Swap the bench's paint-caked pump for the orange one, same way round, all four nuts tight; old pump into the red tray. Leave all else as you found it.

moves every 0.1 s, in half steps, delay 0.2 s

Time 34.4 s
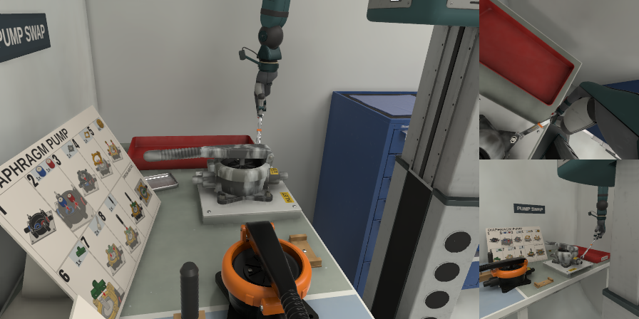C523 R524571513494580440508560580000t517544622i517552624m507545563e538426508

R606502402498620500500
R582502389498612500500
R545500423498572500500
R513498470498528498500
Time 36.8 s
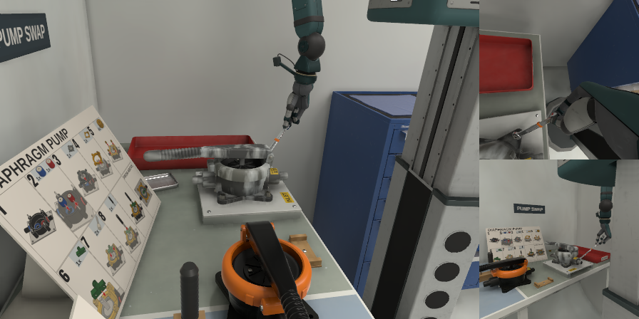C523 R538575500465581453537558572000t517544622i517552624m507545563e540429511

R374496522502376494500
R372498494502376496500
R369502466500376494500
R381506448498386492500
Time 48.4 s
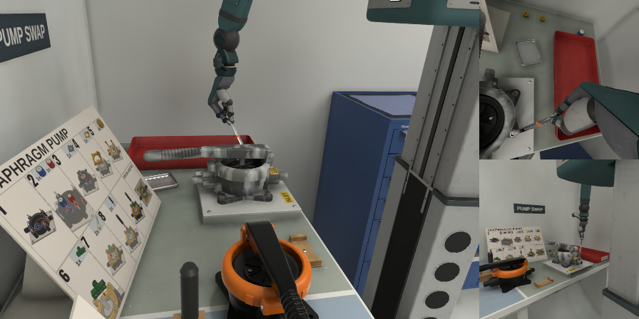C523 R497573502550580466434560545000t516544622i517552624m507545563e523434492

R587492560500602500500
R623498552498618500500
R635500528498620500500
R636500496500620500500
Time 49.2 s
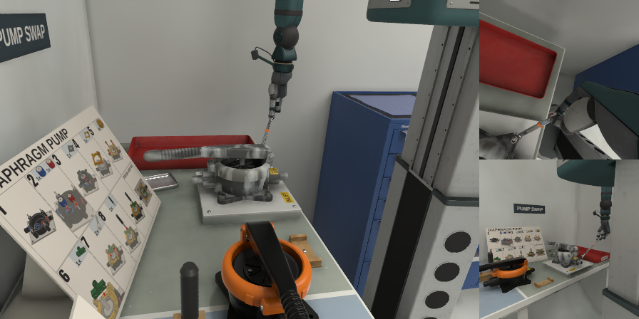C523 R533571509477580445530560574000t516544622i517552624m507545563e542424510

R568502393498602500500
R533500435498558500500
R510500480
R502500502498502500500
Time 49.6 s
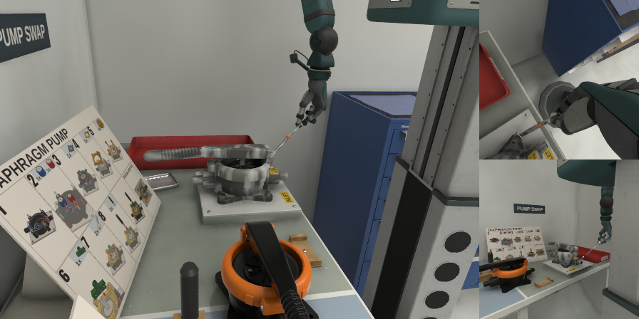C523 R549571491445580476573560532000t516544622i517552624m507545563e541427511

hold
R498502492502500502500
R498516476510500510500
R497524470514500514500
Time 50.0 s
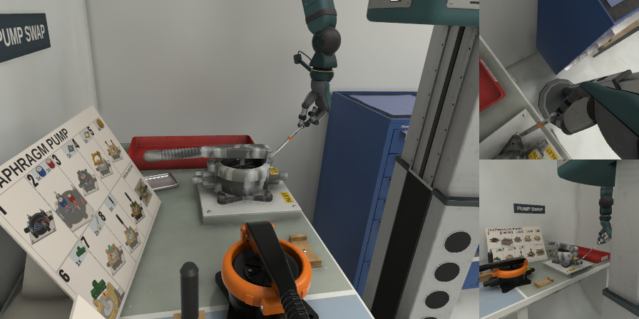C523 R550571491444580478574560529000t516544622i517552624m507545563e540428511

R494524480508500510500
R484516506504482502500
R467504553502440494500
R446494587502402490500
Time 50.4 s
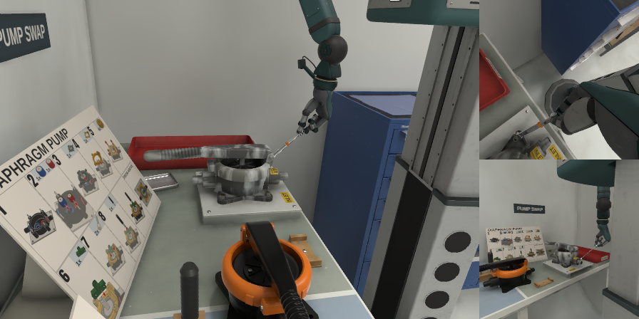C523 R549575486439577483570563533000t516544622i517552624m507545563e535436508

R424492597502384490500
R403496584500378490500
R389498566500376492500
R377500542500376494500
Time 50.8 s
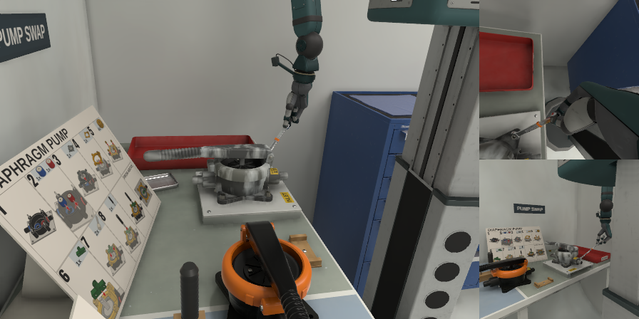C523 R537575502468581450536559573000t516544622i517552624m507545563e541429511

R370498514502376496500
R368498484502376498500
R371502458500378496500
R391506448498394494500
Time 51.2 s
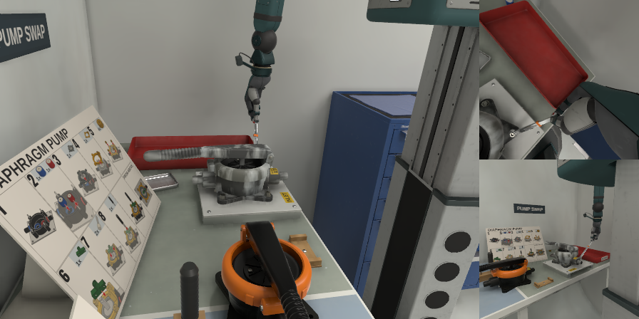C523 R514574509521581446468558575000t517544622i517552624m507545563e534429504

R439502467498440496500
R484494492500484500500
R494482510
R500480522500516500500
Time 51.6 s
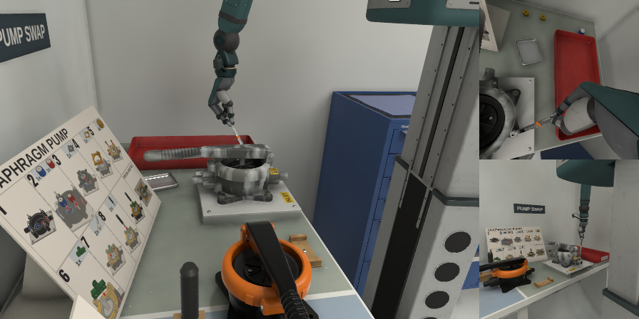C523 R497575502551579467434561544000t517544622i517552624m507545563e523435492

R537484545500558500500
R583492561500598500500
R619496554500618500500t504523489i505477488
R633498530500620500500t504525487i505474486
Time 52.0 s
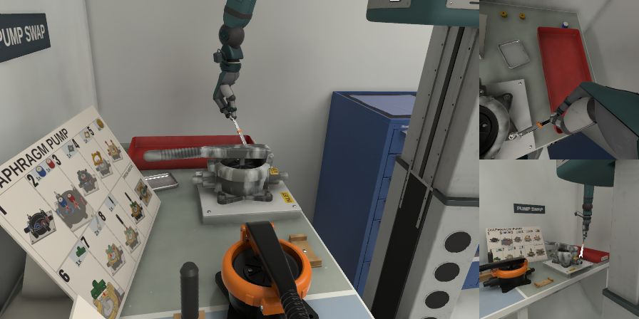C523 R501571508539580454448560561000t517544622i517552624m507545563e526431495

R638500500500620500500t504526486
R637502470500620500500
R631502446498620500500
R621502418498622500500
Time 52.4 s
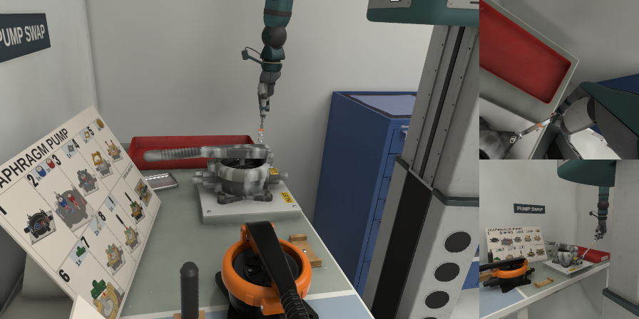C523 R526571512491580441512560579000t517544622i517552624m507545563e539425508

R600502392498622500500
R572500389498606500500
R537500429498562500500
R510498476498522498500
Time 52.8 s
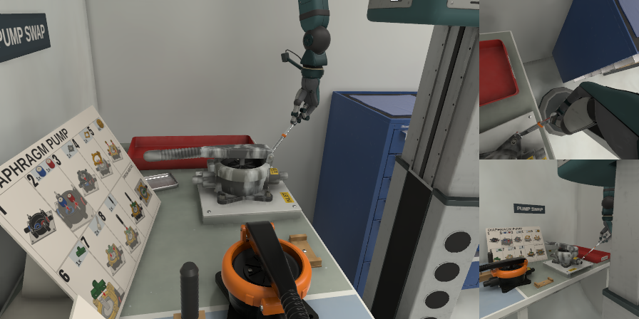C523 R545571499452580463563560549000t517544622i517552624m507545563e544425513

hold
hold
hold
R498512482508500508500
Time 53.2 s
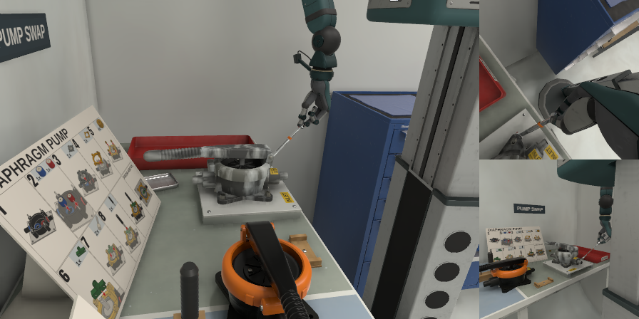C523 R550571490444580477574560529000t517544622i517552624m507545563e540428510

R495522470514500516500
R492524472512500514500
R486518490506492506500
R473506534504454496500
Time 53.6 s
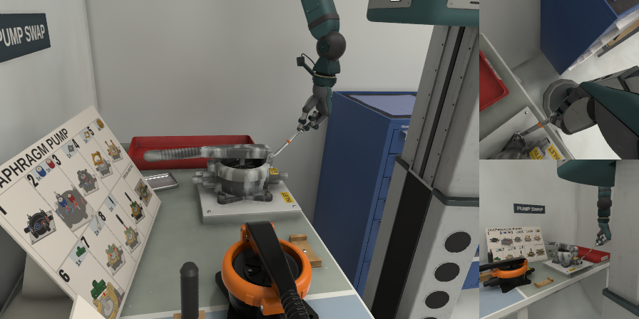C523 R549574487440578482571563533000t517544622i517552624m507545563e536433509

R453494575504412490500
R430492595504388488500
R408496588502378488500
R393498570502376490500
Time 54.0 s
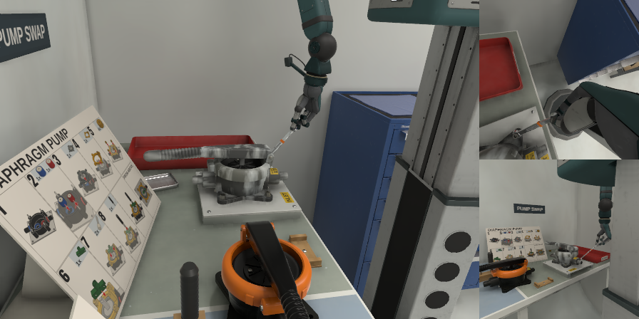C523 R543574495453580462553560560000t517544622i517552624m507545563e539431511

R383498548502376492500t503526487i506474485
R372500520502376494500
R366502492502376494500
R367506468498376494500
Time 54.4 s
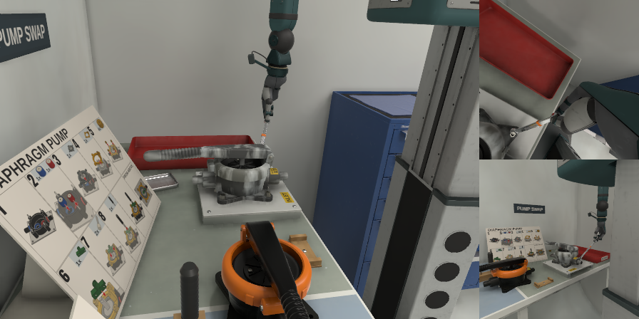C523 R523573508503582443490557581000t516544622i517552624m507545563e538426508

R381510446496382492500
R427504453498424494500
R476500482498474498500
R496490506
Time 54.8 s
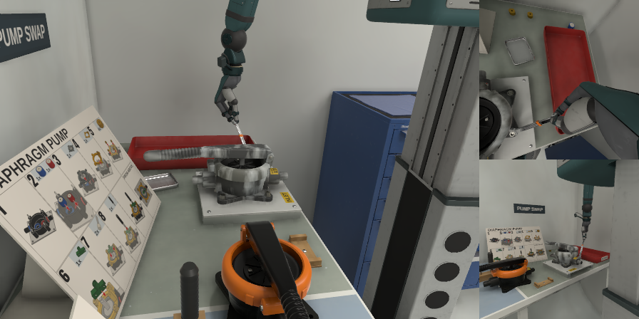C523 R498574503548580465435560547000t516544622i517552624m507545563e525432495

R496480516500508500500
R521480538500544500500
R569488557500590500500
R611494558500616500500
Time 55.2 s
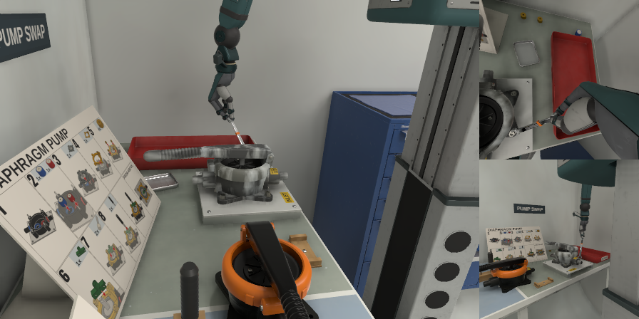C523 R497571504548580464436560547000t517544622i517552624m507545563e524432492

R629496538500620500500
R634500510500620500500
R632502480500618500500
R629500452500620500500
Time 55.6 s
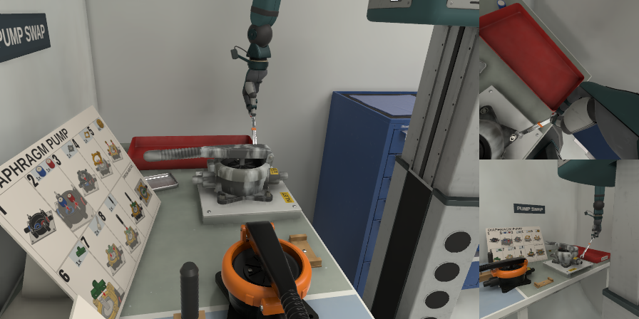C523 R518570513507580440490560579000t517544622i517552624m507545563e535426505

R621500426500620500500
R606502402498620500500
R582504387498614500500
R547502417498578500500
